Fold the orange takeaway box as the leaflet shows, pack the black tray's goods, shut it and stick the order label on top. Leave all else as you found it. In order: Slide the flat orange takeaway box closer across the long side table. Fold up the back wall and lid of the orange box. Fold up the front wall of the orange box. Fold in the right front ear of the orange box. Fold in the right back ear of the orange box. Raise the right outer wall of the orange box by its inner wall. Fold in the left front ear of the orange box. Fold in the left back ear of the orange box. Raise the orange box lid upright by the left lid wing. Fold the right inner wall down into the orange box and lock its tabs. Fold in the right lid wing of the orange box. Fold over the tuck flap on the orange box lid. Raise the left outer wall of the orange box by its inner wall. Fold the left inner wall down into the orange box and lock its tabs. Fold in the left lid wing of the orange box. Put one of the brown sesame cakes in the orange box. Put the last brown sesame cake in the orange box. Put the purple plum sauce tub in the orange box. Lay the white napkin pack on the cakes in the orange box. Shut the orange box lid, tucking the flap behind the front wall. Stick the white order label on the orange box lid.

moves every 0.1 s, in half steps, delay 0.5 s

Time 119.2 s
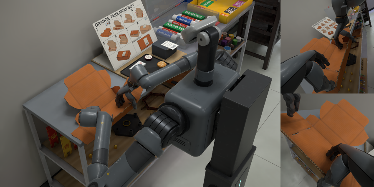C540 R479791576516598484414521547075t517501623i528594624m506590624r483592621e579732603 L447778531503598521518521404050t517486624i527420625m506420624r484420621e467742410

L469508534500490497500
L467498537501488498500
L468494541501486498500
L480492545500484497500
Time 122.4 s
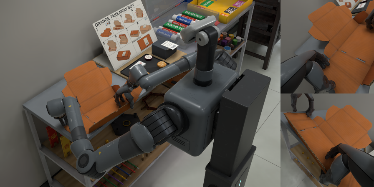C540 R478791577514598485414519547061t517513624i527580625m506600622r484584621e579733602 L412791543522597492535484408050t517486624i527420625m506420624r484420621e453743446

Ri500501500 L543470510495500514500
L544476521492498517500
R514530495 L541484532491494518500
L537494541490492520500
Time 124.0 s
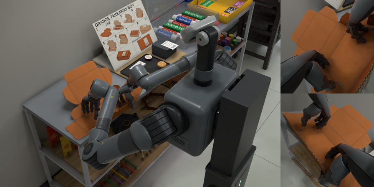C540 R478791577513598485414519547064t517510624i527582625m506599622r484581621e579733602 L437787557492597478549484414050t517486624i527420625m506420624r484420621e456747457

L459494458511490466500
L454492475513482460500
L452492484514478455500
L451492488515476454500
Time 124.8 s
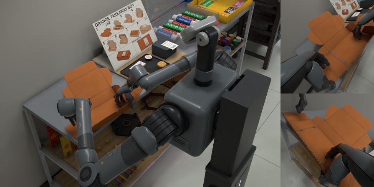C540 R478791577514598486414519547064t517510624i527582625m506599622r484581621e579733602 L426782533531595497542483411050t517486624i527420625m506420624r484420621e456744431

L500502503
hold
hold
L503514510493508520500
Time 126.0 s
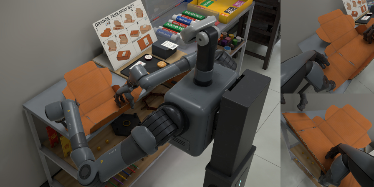C540 R478791577514598486414519547064t517510624i527582625m506599622r484581621e579733602 L418785534534594499546482413050t517486624i527420625m506420624r484420621e455744434

L505516494
L511516486m500500501
L518514476
L523514473496500495500
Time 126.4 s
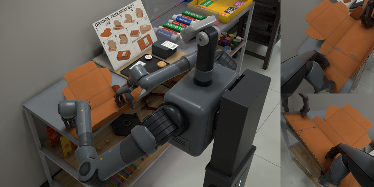C540 R478791577514598486414519547064t517510624i527582625m506599622r484581621e579733602 L419791536513599489542484411050t517486624i527420625m506420624r484420621e455745437

L523514473
L523514473
L522514474m500502502
L515514484
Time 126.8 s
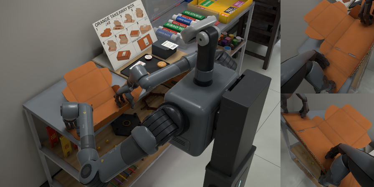C540 R478791577514598485414519547064t517510624i527582625m506598622r484581621e579733602 L420792535510599491543487410051t517486624i527419625m506419624r484420621e457746435

hold
R511530496 Lm500503501
Lm500503501
R511530496
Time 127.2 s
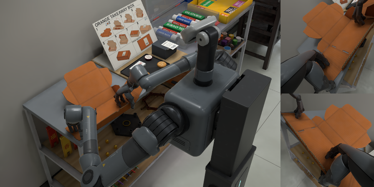C540 R478791577514598485414519547064t517510624i527582625m506598622r484581621e579733602 L425792530511599491542487410050t517486624i527420625m506419624r484420621e459746429

R503530502 Lm500504501
R496530509
R491530516
R491528518 Lm500503500
R489528522
R486526525 Lm500503500
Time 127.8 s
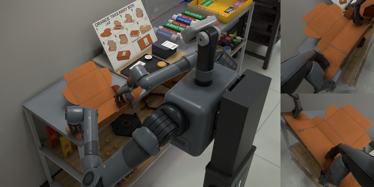C540 R478791577513598486414519547064t517509624i527582625m506598622r484581621e579733602 L426792529510599491542487410050t517486624i527420625m506419625r484420621e460746427

R485526526
R485526526
R491526518
hold
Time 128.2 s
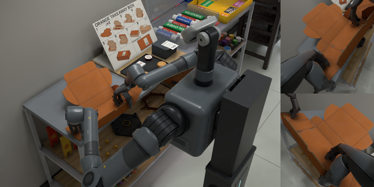C540 R475791579515598484414520546057t517509624i526579625m506586622r484581621e576733602 L426792529511599491542487410050t517486624i527420625m506420625r484420621e460746427

Lm500501501
hold
Rt501504500m500508502r500501500 Lm500500501
R504518505t501502500i501507500r500503500
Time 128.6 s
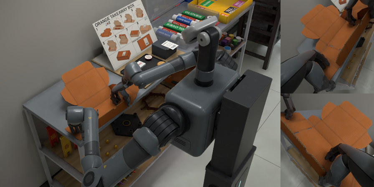C540 R471792582515598484414521546058t516506624i526578624m506583622r484581621e573733602 L427792528511599490542487410049t517486624i527420625m506421624r484420621e460746427

R503510502496498492500t501499500i501511500r499507500
R501502496497486490500t501496500i501512500r499510500 Lm500499501
R499498484497474490500t500496500i501511500m500507502
R497496475496466492500t500497500i501509500m500507501 Lm500497501
R496498472498464493500t500498500m500506501e484482505 L499514494m500496501
R496506482498476496500i500501500 Lm500495501
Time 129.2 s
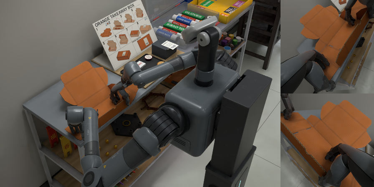C540 R471791583516597484414521546059t516507623i527579624m506584622r484582621e573733602 L427792529511599490542487410049t517486624i527420625m506422624r484420621e460746427

R498514493497490498500i500498500m500503501
R500516497497496498500 Lm500495502
Rt499502500 Lm500495502
Lm500494502
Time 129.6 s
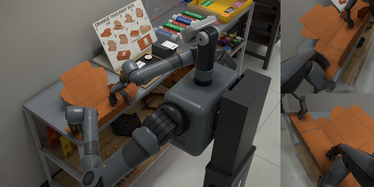C540 R471790579523596487408526528073t517502623i528592624m506591624r483591621e571731603 L426792529511599490542486410048t517486624i526421625m506423624r484420621e459746427

hold
Rt499503500m500505501
R501520496t499503501 Lm500493502
R501526496t499503501
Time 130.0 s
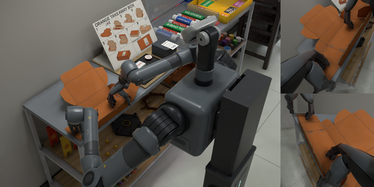C540 R471790578524596489406526520074t517500623i528591624m506590624r483591621e570729603 L427792529511599490542486410049t517486624i527420625m506422624r484420621e460746427

R502528497t499503501m500506502 Lm500493502
R504530498t500504501 Lm500493502
R504530498m500507502 Lm500493502
Rt500503500m500508502
Rm500509502
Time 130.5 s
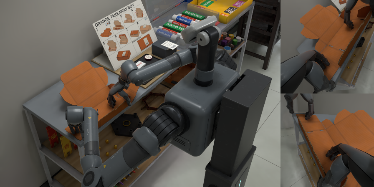C540 R471790578524597490406525521072t517501623i528591624m506590624r483591621e570729603 L427792529511599490542486410049t517486624i527420625m506421624r484420621e460746427

Ri500502501
R505530496m500510502 L498512499
R505532496t500501500i500503500m500511502 L500494500502502497500
R505536496 L504476501510504500500
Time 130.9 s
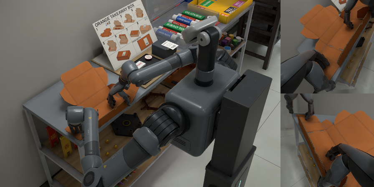C540 R470791578522597490405524521070t516503624i527589624m506588624r483591621e570730603 L427792528511599490542486410050t517486624i527420625m506420624r484420621e460746427

Rm500512502 L512470501524508505500m500499500
Rt500501500i500505500m500513502 L520478500538512509500m500505499
Rm500514502 L530488507540514510500
Ri501506500m500515502 L534494518534512508500m500504499
Rm500515501 L535502534524510505500
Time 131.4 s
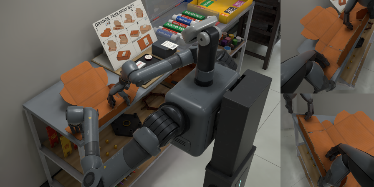C540 R470791578521597490405523521068t517503624i527589625m506588624r483591621e570730603 L427790528511599492541488410052t517486624i527420625m506415626r484420621e460746426

Rt501500500i501506499m500516501 L533510545513506502500
Rm500516501 L515518547504498501500
Ri501506499m500517501 L493522542501492498500
Ri501506499 L474516541501490498500
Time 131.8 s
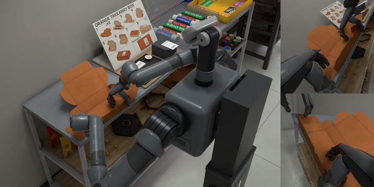C540 R470791578521597490405523521068t517503624i527589625m506588624r483591621e570730603 L433785530504598517533515407050t517486624i527420625m506419625r484420621e467747416

Rt499500500i501507499m500518501 L467510540501488498500
L469506541501488498500
Rm500519501 L476504545500486497500
L487502550501484496500
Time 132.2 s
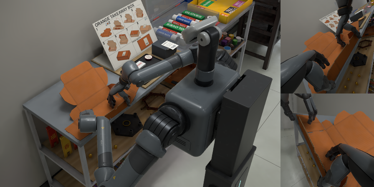C540 R470791578521597490405523521070t517503624i527590625m506589624r483591621e570730603 L439787538501597526531524408050t517486624i527420625m506419625r484420621e471753418

Rm500520501 L498500552502484497500t499499499
Rm500520500 L511500548501484498500
Rm500521500 L521500541500484497500
L530502533502484497500
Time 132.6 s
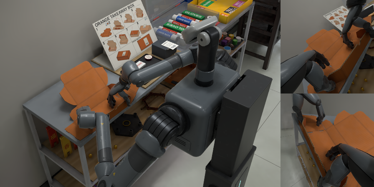C540 R470791578521597491405523521071t517503624i528591625m506589624r483591621e570730603 L433788546501596527540524411051t517487624i527420625m506419625r484420621e471757427

Ri500504500m500521500 L535502524502484497500t501498500
Rm500522500 L525504514501488498500
L506506505t502499501
Rm500522500 L479508491497506500500
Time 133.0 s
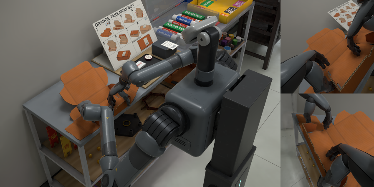C540 R471791578521597491405523521071t517503624i528592624m506589624r483591621e570730603 L435787556499596527551524417052t516488623i527420625m506419625r484420621e473762438

Ri500503500 L456508479497512500500
Rm500523500 L449504458498512499500t501501500
Ri500502500 L452500444497508498500t500501500
L442504441489510494500
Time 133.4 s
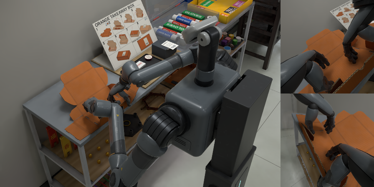C540 R471791578521597491405523521072t517502624i528592625m506590624r483591621e570730603 L442787560498596529559525423049t516485623i527420625m506419625r484420621e480767444

R501534498 L428512446480514490500
R501534498 L415518453474516485500
Ri500501499 L411520465472516484500
L419516491475516483500
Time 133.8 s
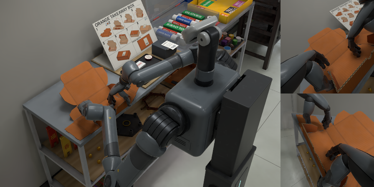C540 R471791578521597490405523521072t517502624i528592625m506590624r483591621e571730603 L434787553499596527553524418050t517486624i527420625m506419625r484420621e476764438

Rm500524499 L428514518478514486500
Rt499501500i500499500 L435512539483512489500
L442512549486510489500
Ri500498501 L463512552489506492500
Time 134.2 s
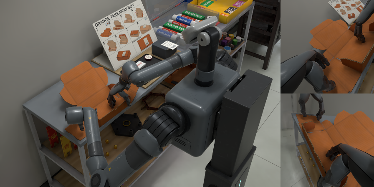C540 R471791578521597490405523521072t517502624i528592625m506590624r483591621e570730603 L420788540509599512545507411050t517486624i527420625m506419625r484420621e465754432

Rm500525499 L488512549492504497500
L511512538496502499500
Ri500498501 L526512525
Rm500525499 L533506503
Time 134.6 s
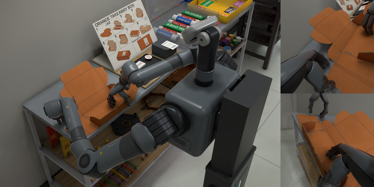C540 R471791578521597491405523521072t517502624i528592624m506589624r483591621e570730603 L406790544519598496535490407050t517486624i527420625m506419625r484420621e453744446

Ri500497501 L535500484
L536490482500500500500
Rm500525499 L536480492498500503500
L538474506496500509500
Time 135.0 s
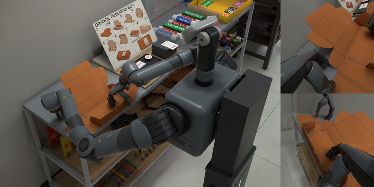C540 R471791578521597490405523521072t517502624i528592625m506590624r483591621e570730603 L406792553522597491531484406050t517486624i527420625m506419625r484420621e451740461

Ri500498500 L539476517493500515500e497496490
Rt500502500 L539484528491496518500
Ri500497499 L536490535493494520500
L534500544491492518500
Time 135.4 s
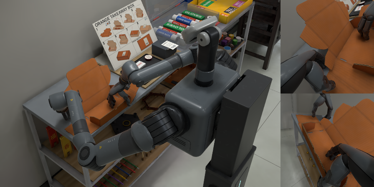C540 R470791578521597490405523521072t516502623i528591625m506590624r483591621e570730603 L415789550521597491532485407050t517486624i527420625m506419625r484420621e453743454

L528508549490492520500
Ri500502500 L518518552490492520500
L510524550491492518500
Rt500500501 L502522534493494512500
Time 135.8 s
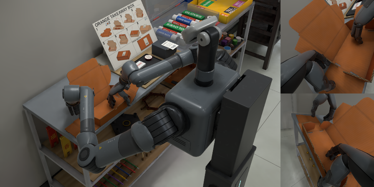C540 R470791578521597490405523521072t516503623i528591625m506590624r483591621e570730603 L423784553509599487537484408050t517486624i527420625m506420625r484420621e453743452

L495514516
L487500485503504492500
L479490459509508482500
Rt500499500i500498501m500513501r500498500 L473488439510510477500
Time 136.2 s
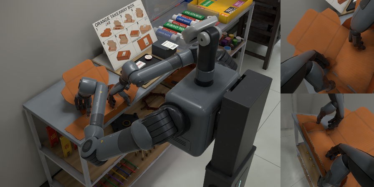C540 R471791578521597491405523521070t517503623i527589624m506591624r483591621e570730603 L429785562495598480545484412049t517486624i527421625m506420625r484420621e454744461

Rt500506500i500495500m500501501r501493500 L471490433509510474500
Rt501513500i499491500m500497500 L469496431508508476500
Rt501520500i499488500m500495501 L467500432508506476500
Rt501512500i499493500m500498501 L463500447509498472500
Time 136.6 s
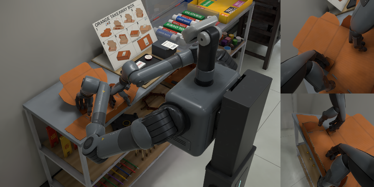C540 R471791578521597491405523521072t517502624i528590624m506591624r483591621e570730603 L429785562495598480545485412050t517486624i527420625m506420625r484420621e455744464

R512534497t500507499i499491500m500495501r500496500 L457494464512488464500
Rt500503499m500495501r501492500 L453492482513480457500
R514534498t500500499i499494500m500496501 L450494490512476454500
R514534498t500498500i500497500 L449494491512476454500
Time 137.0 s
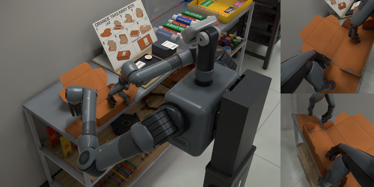C540 R470791578521597490405523521062t517508624i527586624m506587623r484585621e570730603 L424783548511599487536484408050t517486624i527420625m506420625r484420621e453744448

R514536498t500498500i500498500m500499501 L453494492511478456500
Rt500498500 L471496495508486473500
R517536498i500500501
Rt500499500m500501502
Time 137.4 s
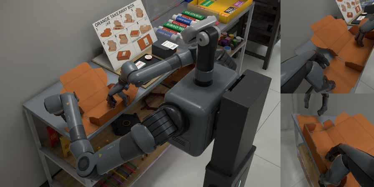C540 R469791578521597490405523520052t517514624i527581624m506583623r485579621e570730603 L416781540539592499541482410050t517486624i527420625m506420625r484420621e453743443

Rt499499500
R515536497 L497504500
R515538497
Rt500499500 L498502503500498497500t500503500i500498500m500498500r500498500
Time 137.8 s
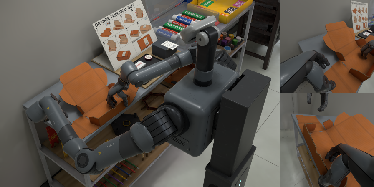C540 R469791578521597490405523520054t517510623i527580624m506582623r485576621e570730603 L409779539560579512547478414050t517486624i527420625m506420625r484420621e452742447

R517538498 L490500513504492488500t500508500i501492500m500493500r499492500
L482500524509484479500t500513500i501487500m500487500r499487500
L477500530512480474500t500517500i502484500m500484500r499485500
L479500531512480474500t500518499i502483500m500482500r499484500
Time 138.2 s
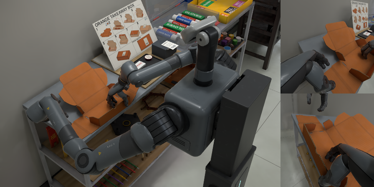C540 R469791578521597490405522520056t517509623i527581624m506582623r485576621e570730603 L409779539559579512547478414050t517486624i527420625m506420625r484420621e452742447

Ri500501500 L479500531512480474500t500514498i501487499m500486500r499490500
L479500531513478472500r499492500
L478500529513478472500r500495500
L478500529512478474500
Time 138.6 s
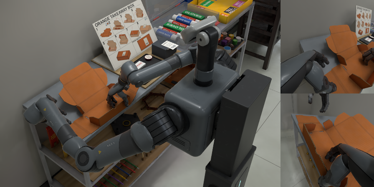C540 R469791578520597490405522520057t518508623i527580624m506582623r485576621e570730603 L407779542566572521551476417069t517495624i527410625m506410625r484410621e452742450

L480500530514480475500
L481502531514480475500
L487506533513480477500
L495512534513480477500
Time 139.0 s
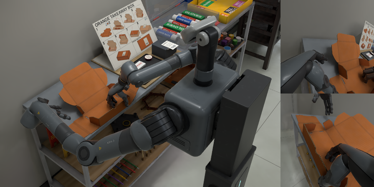C540 R469791578521597490405522520057t518508623i527581624m506582623r485576621e570730603 L403778549575554538558473423096t517512622i529395624m506394625r482396621e452741457

L503518535515482481500
L511524536515482484500
L508518526510488490500
hold
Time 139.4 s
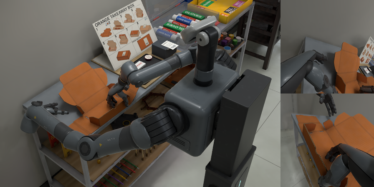C540 R469791578521597490405522520057t518508623i527581624m506582623r485576621e570730603 L399777555577535554564469430096t517512622i529395624m506394625r482394621e452741463

hold
hold
L516504522498504499500
L533504543500508500500
